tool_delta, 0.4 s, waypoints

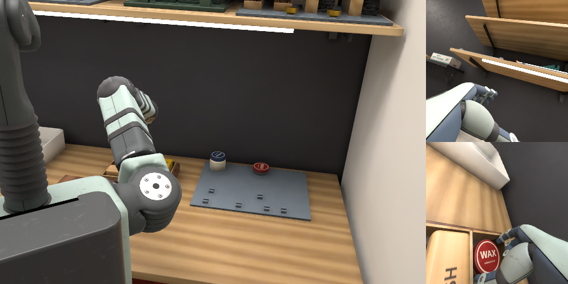R -273 657 1187, 0 100 0, -60 0 80, 43, tips 13 2 104, 13 77 105, 6 36 57, -8 34 50. L -644 309 862, 75 14 65, 55 41 -72, 81, tips 13 10 103, 18 -89 104, 3 -89 105, -11 -90 102. Base. Camera 1496, 2 43 90, 100 -4 0

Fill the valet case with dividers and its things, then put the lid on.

R469479438495489509504t500497500i500503500m500500505r500500505 L500500499 B500500500
